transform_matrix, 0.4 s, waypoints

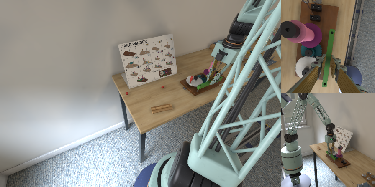R 378 -524 85, 0 0 -100, -100 1 0, 17. Base. Camera 51 174 608, 61 -31 -73, -46 -89 0
matrix: -0.011 -1.000 0.003 0.378 -1.000 0.011 0.001 -0.524 -0.001 -0.003 -1.000 0.085; gripper: 0.017
base: 0.000 0.000 0.000

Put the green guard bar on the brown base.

matrix: -0.012 -1.000 -0.003 0.378 -1.000 0.012 -0.004 -0.524 0.004 0.002 -1.000 0.053; gripper: 0.027
